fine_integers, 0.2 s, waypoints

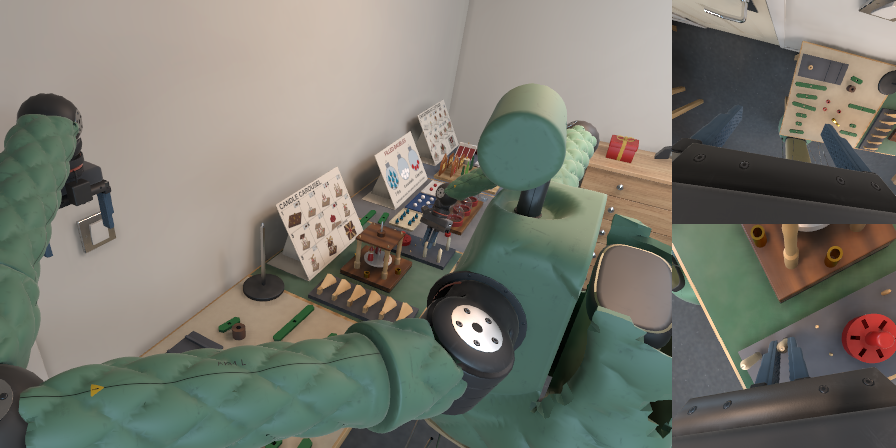R 445 -783 71, 9 37 -93, 97 -25 0, 12. L 742 362 575, 0 0 -100, 0 -100 0, 110. Base. Camera -8 764 1051, 42 -75 -50, -85 -52 6
44484,-78338,7128,-22653,-17618,-4424,1233,74159,36238,57455,-31388,-1,35,11000,0,0,0

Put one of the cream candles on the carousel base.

45340,-77821,13128,-22657,-17633,-4436,16,74139,36291,57442,-31396,0,18,11000,18,54,5
